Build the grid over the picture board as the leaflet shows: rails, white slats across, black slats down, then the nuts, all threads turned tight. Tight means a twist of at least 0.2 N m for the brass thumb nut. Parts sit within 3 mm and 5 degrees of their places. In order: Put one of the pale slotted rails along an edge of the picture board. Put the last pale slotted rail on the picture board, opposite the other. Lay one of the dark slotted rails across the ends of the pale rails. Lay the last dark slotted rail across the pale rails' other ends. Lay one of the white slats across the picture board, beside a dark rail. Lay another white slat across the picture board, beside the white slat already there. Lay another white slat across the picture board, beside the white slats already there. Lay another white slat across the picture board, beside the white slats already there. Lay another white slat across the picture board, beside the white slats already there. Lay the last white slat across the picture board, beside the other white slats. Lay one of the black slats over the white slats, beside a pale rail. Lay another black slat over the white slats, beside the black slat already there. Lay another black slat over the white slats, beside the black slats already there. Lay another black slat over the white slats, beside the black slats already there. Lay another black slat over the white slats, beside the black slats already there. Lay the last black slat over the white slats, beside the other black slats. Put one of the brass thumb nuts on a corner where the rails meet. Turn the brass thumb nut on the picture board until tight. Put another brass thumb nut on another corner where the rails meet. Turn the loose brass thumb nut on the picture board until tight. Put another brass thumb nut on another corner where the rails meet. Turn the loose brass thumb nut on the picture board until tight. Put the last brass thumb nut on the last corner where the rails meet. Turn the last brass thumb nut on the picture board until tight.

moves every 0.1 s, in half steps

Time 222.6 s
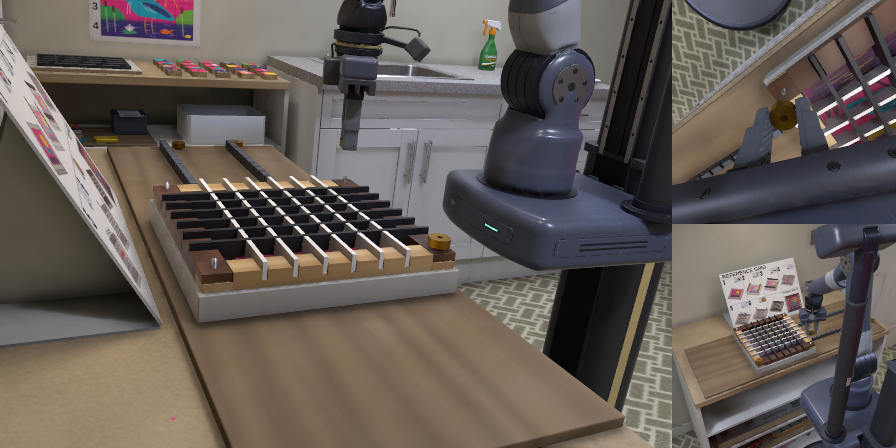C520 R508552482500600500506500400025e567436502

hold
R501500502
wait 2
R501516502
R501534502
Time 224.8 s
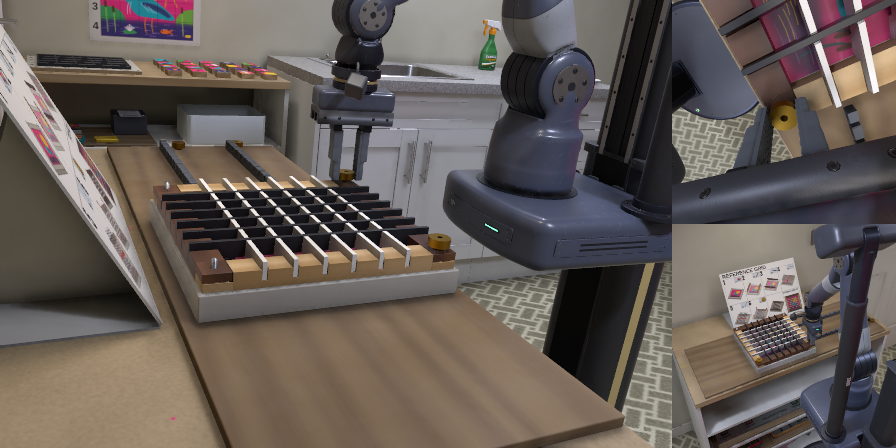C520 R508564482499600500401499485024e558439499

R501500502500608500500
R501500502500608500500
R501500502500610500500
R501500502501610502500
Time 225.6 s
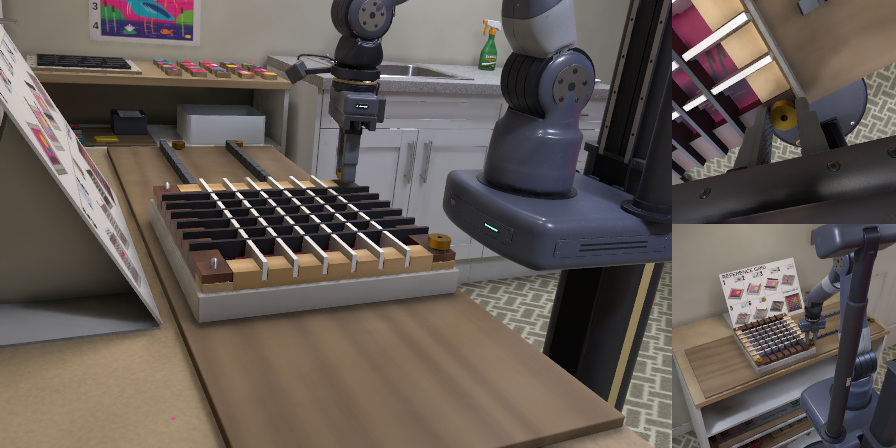C520 R508564482499600500493500600024e557439499

R501500502501608502500
R502500501500608500500
R502500501500606500500
R501500502500608500500
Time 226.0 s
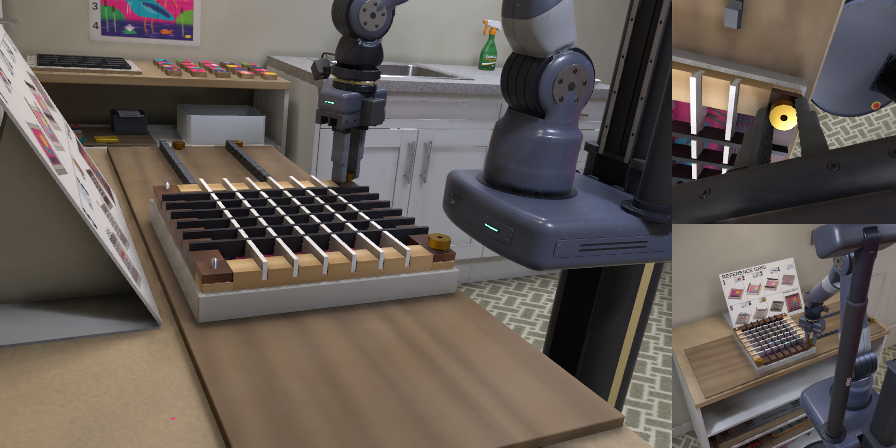C520 R508564482499600500569500573024e557439499

R501500502500610500500
R501500502501608502500
R501500502501608502500
R501500502500608500500
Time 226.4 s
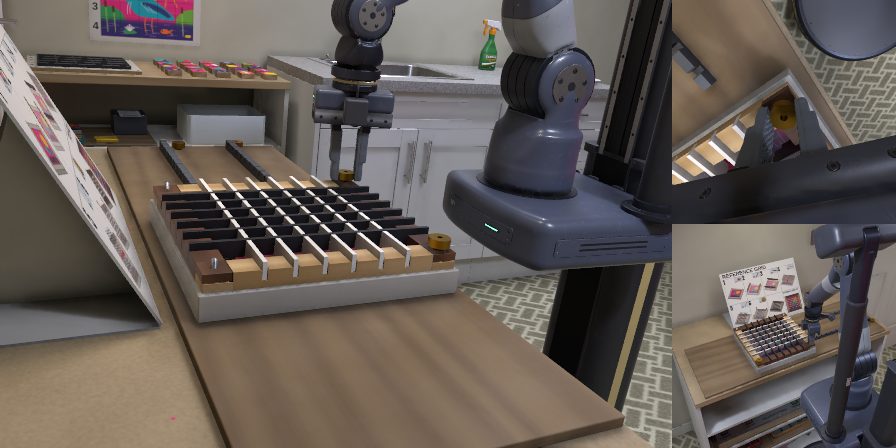C520 R508564482500600500600500498023e557439499

R501500502498606501500
R501500502501606502500
R501500502501608502500
R501500502501600502500
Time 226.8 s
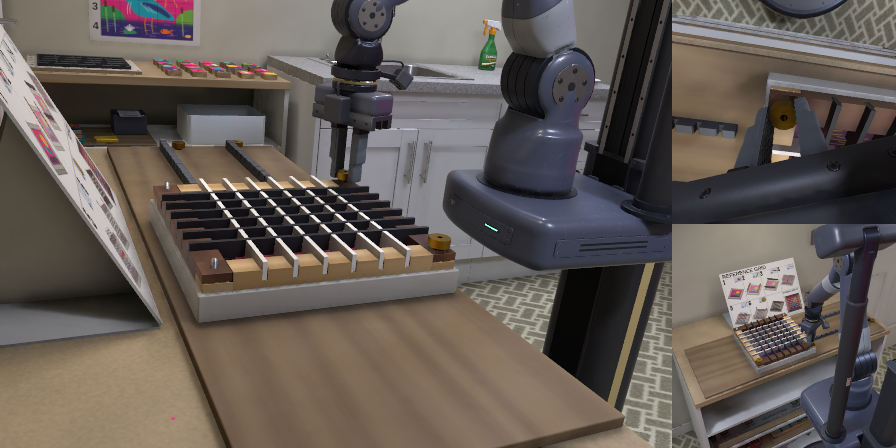C520 R508564482499600500567500426023e557439499

R501500502501562502500
R501500502500522500500
hold
hold
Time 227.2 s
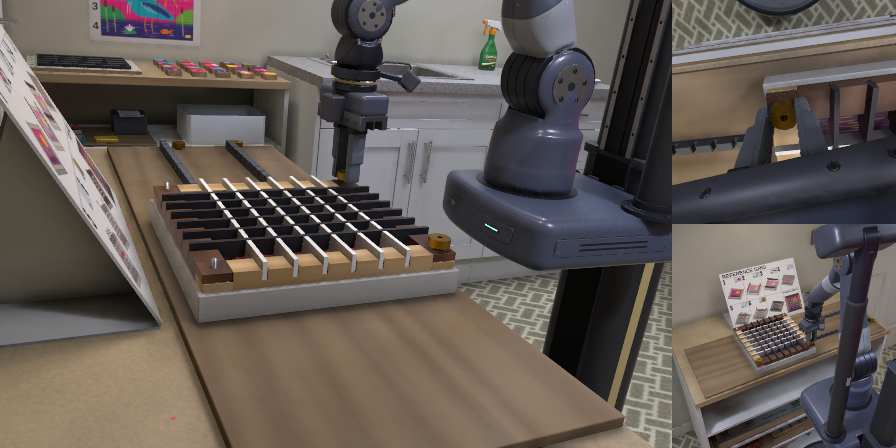C520 R508564482499600500553500415023e557439499

R501500502500500500510
hold
hold
hold
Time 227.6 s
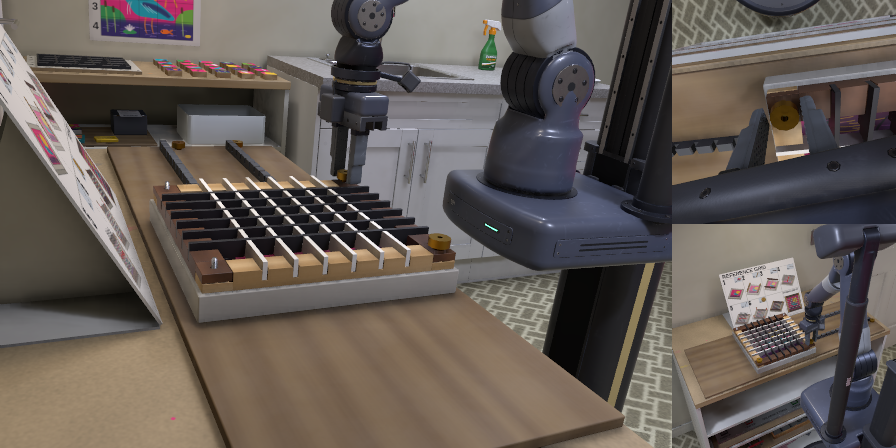C520 R508565483499600500553500415033e557439499

R500500500500474500500
R500500500500430500500
R501500502500402500500
R502498501500392500500
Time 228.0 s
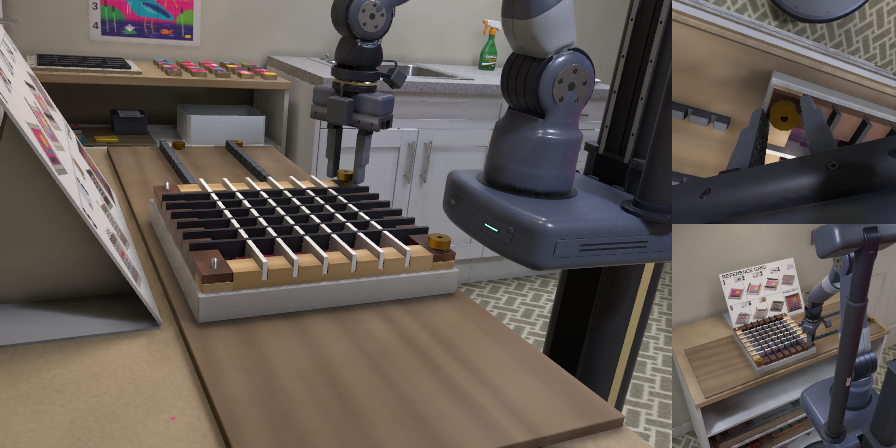C520 R508565483499600500589500455033e557439499

R502498501500392500500
R500500500500390500500
R500500500500390500500
R501500502500394500500
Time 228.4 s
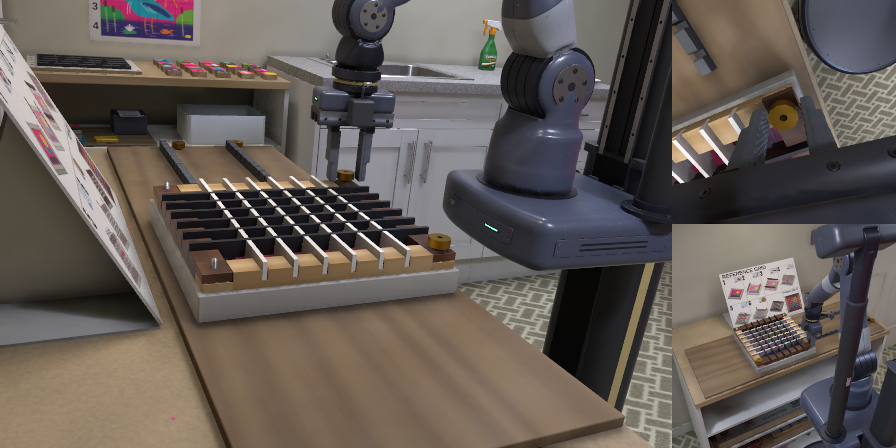C520 R508565482499600500593501536033e557439499

R501500502500392500500
R501500502500392500500
R501498502499392498500
R500498500499392498500
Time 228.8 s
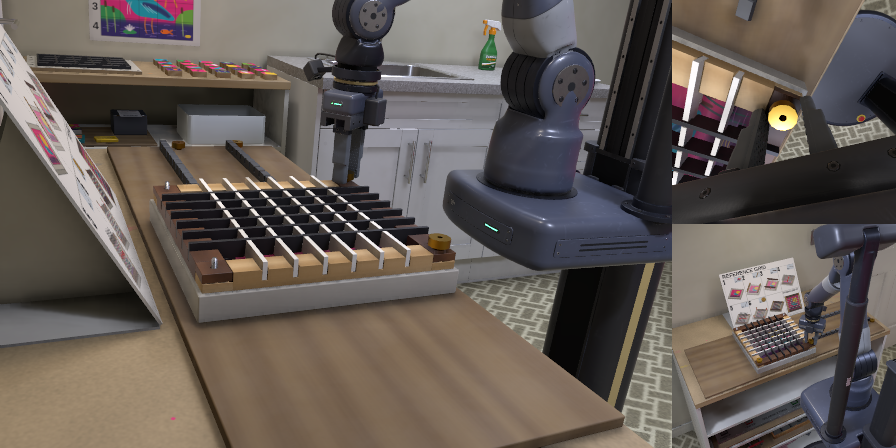C520 R508564483499600500536501593033e557439499

R500500500500390500500
R501500502500392500500
R501500502500390500500
R500500500500390500500
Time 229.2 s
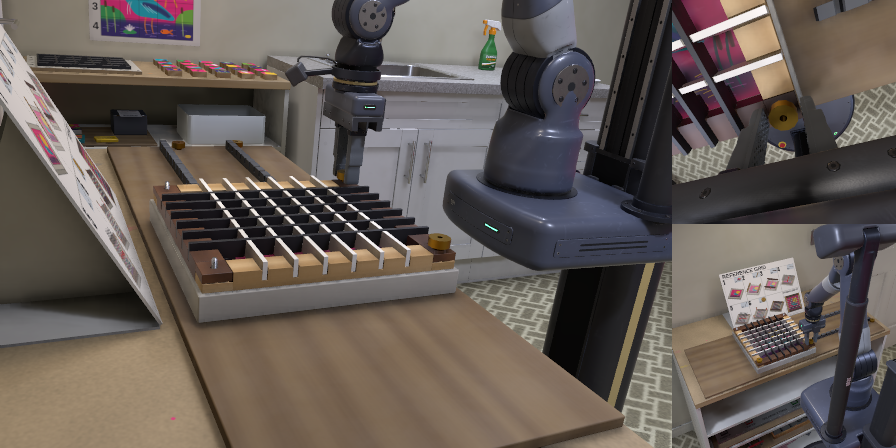C520 R508565483499600500455500590033e557439499

R500500500500392500500
R501498502500392500500
R501498502500392500500
R501500502500390500500
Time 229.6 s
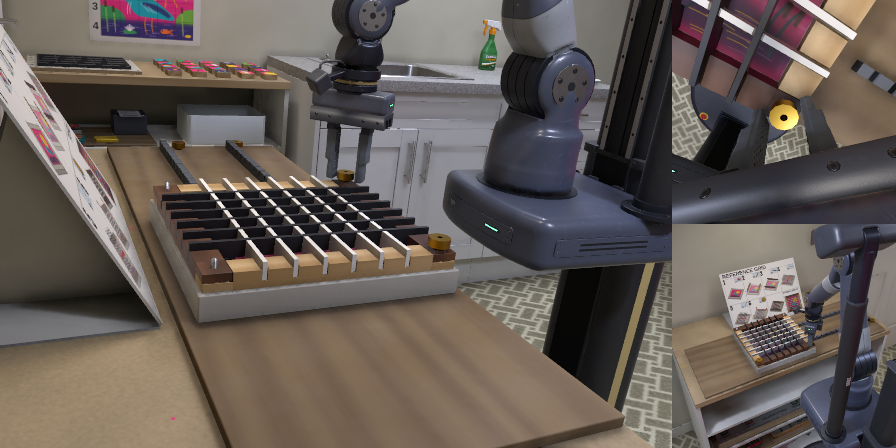C520 R508565483499600499404499527033e557439499

R500500500500390500500
R500500500500392500500
R501498502500392500500
R501498502500392500500
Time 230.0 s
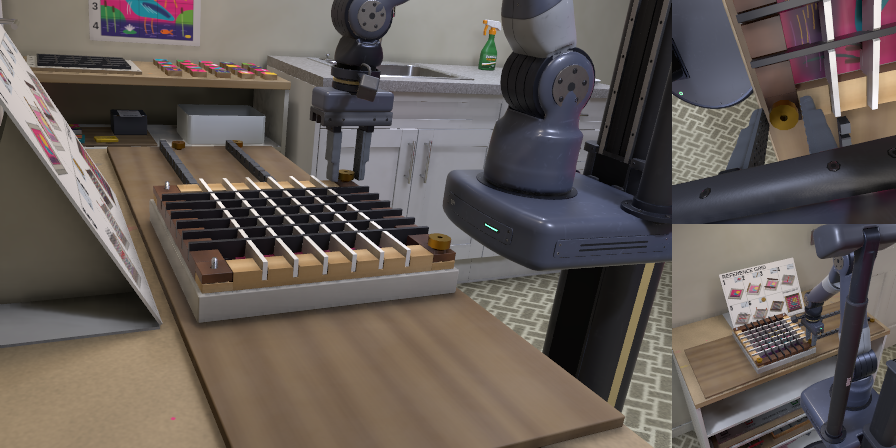C520 R508564483499600499415499447033e557439499

R502500501500392500500
R502500499500392500500
R500500500500392500500
R501500502500390500500
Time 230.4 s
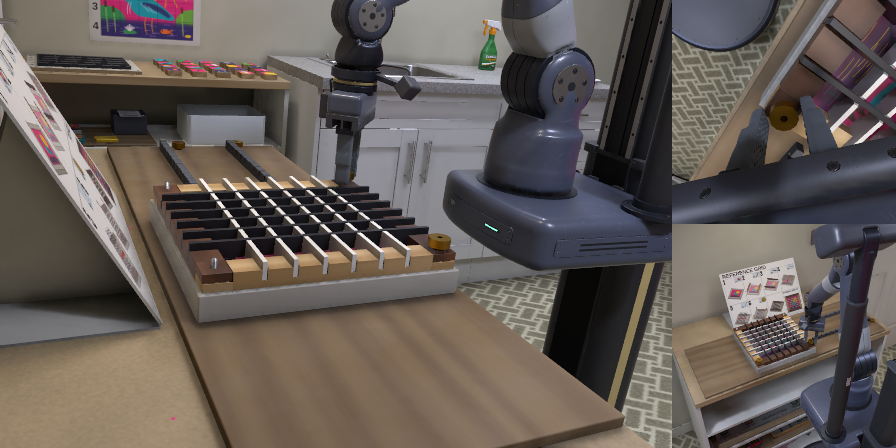C520 R508565482500600500481500402033e557439499

R501500502500416500500
R501498502500460500500
hold
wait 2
R500500500500500500467
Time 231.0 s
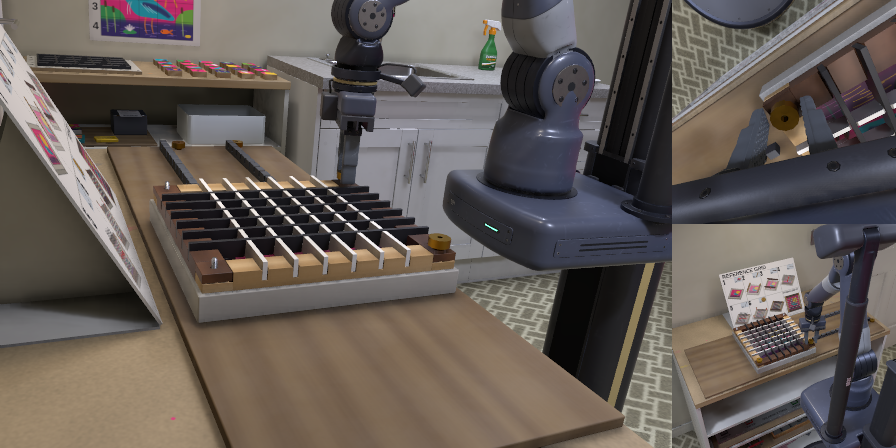C520 R508565483500600500509500400033e557439499

hold
hold
hold
hold
hold
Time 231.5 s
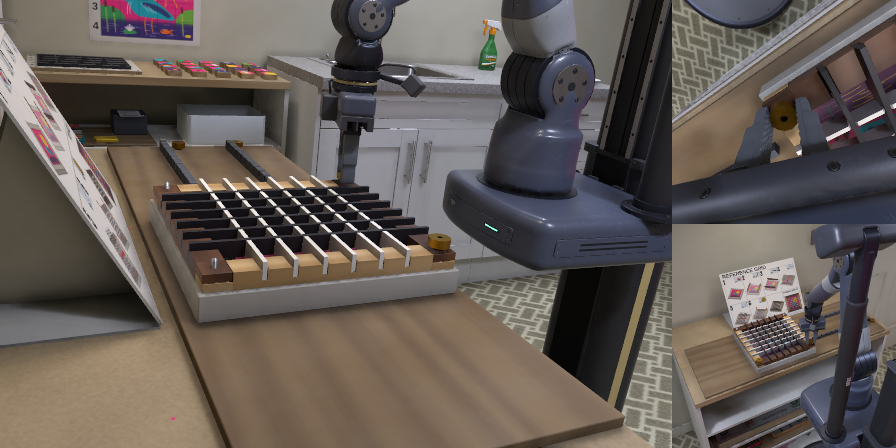C520 R508565482500600500510500400025e557439499

R501500502500524500500
R501500502501570502500
R501500502501600502500
R501500502500606500500
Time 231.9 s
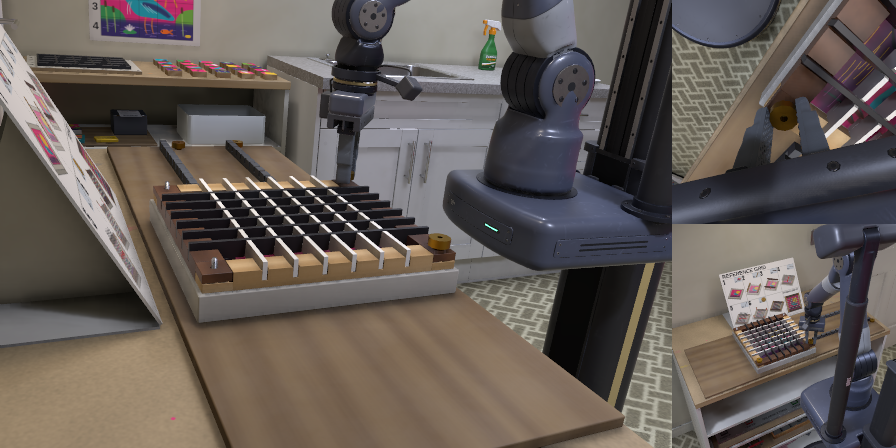C520 R508565482499600500465500406025e557439499

R501500502500608500500
R501498502500608500500
R501498502500610500500
R501500502501610502500
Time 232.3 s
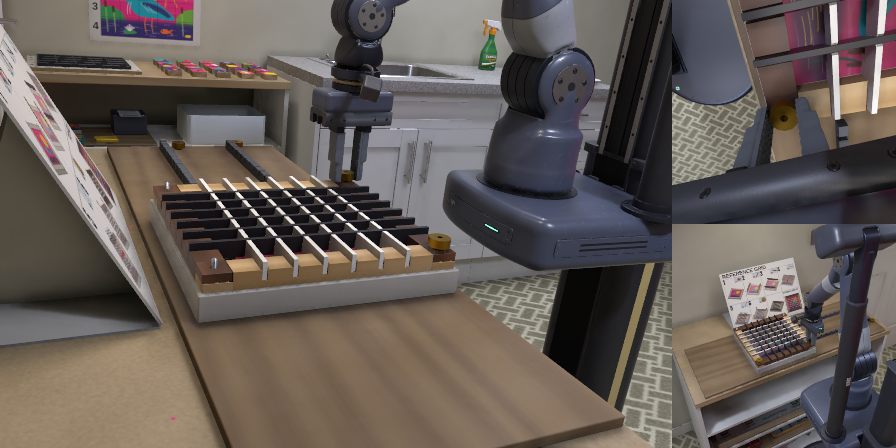C520 R508565482500600500408500462025e557439499

R501500502501610502500
R501498502500608500500
R501498502498610501500
R501498502501612502500
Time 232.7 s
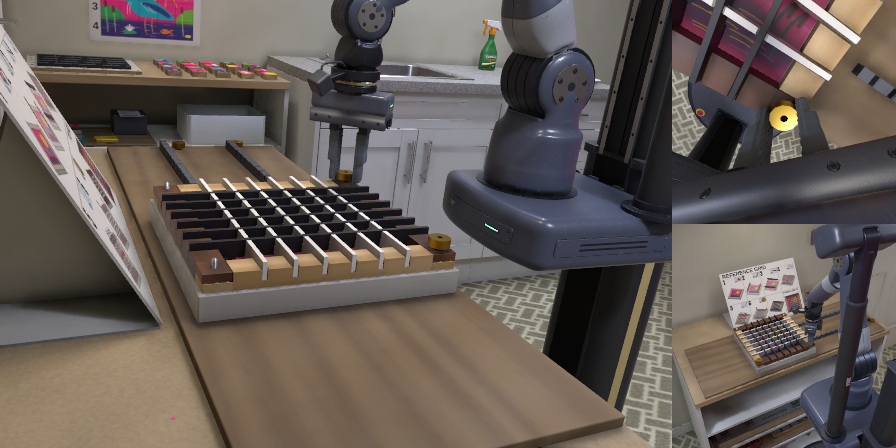C520 R508565482499600500410500543025e557439499

R501498502500608500500
R501498502500608500500
R501498502501608502500
R501498502501608502500
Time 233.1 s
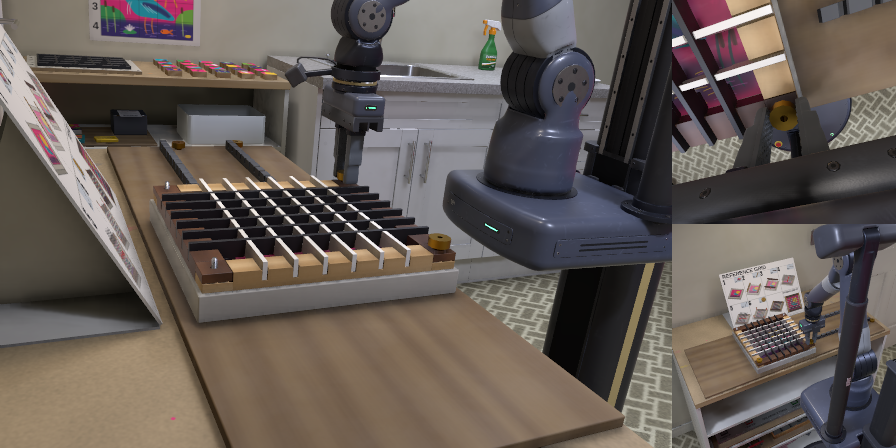C520 R508565482499600500471500596025e557439499

R501498502500610500500
R501498502500608500500
R501498502501608502500
R501498502501610502500
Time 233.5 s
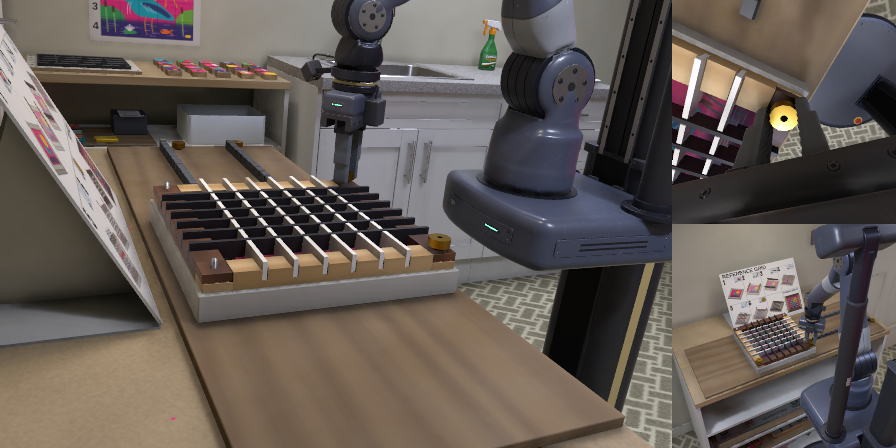C520 R508565482499600500552501585025e557439499

R501498502500608500500
R501498502500608500500
R501498502500608500500
R501498502500610500500
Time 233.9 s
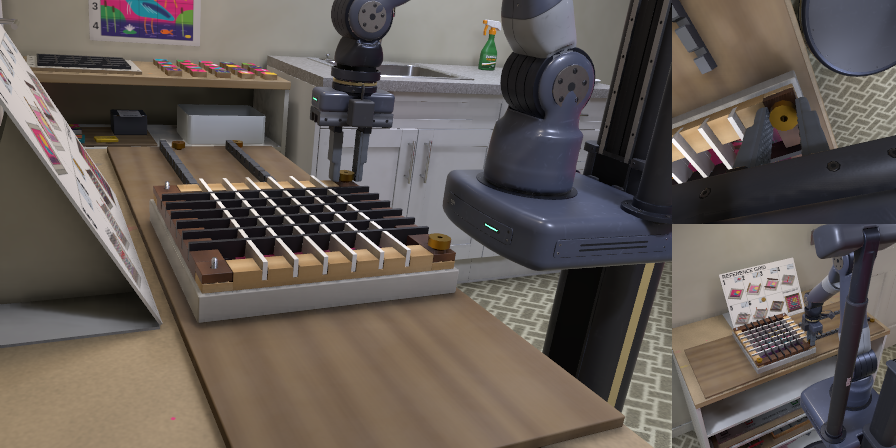C520 R508565482499600500598501520025e557439499

R501498502501610502500
R501498502501610502500
R501498502500610500500
R501498502500610500500
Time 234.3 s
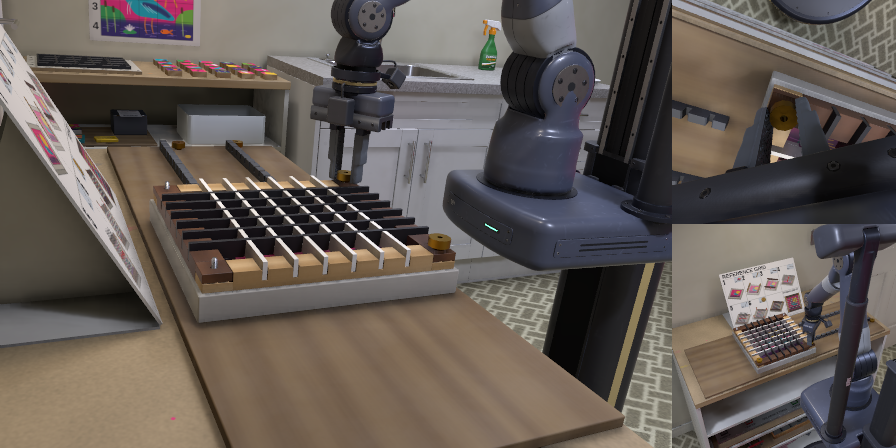C520 R508565482500600500580500440025e557439499

R501498502501582502500
R501498502501540502500
hold
hold
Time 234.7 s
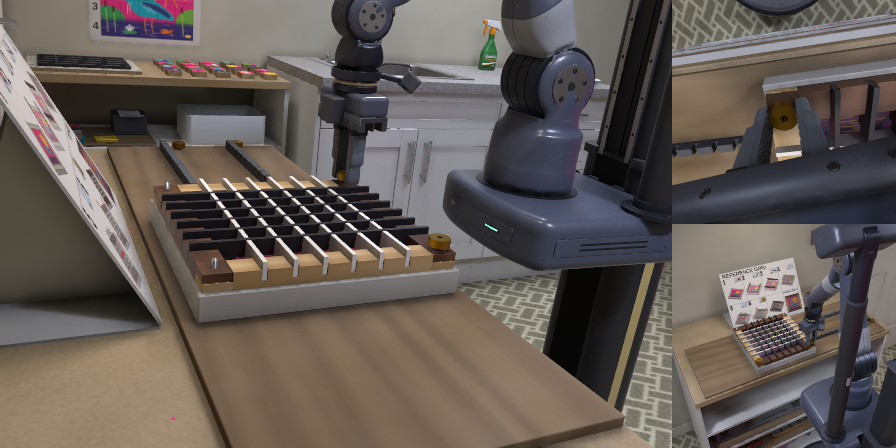C520 R508565482499600500552500414025e557439499

R501498502500500500500
hold
R501498502500500500510
R501498502500500500508
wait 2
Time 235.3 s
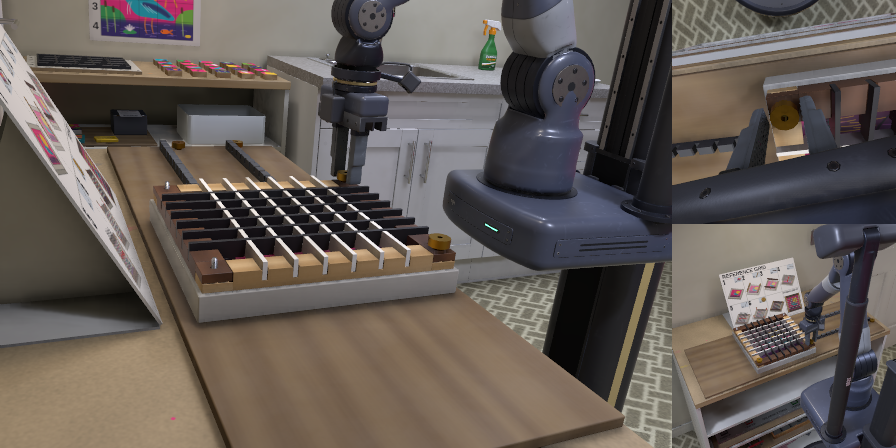C520 R508565483499600500551500414033e557439499

R500500500500474500500
R500500500500430500500
R502500501500402500500
R502500501500392500500
